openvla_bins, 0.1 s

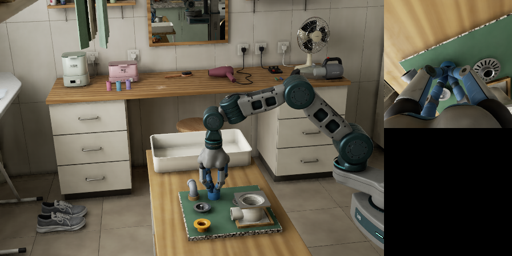R 78 211 1680, 2 93 36, 51 30 -81, 2, tips 0 -10 159, 10 0 159, 0 11 159, -10 0 159. Base. Camera 1675, -3 -93 -36

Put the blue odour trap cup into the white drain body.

128 130 128 128 128 128 0 128 132 126 122 128 124 128 123 124 134 128 124 128 128 128
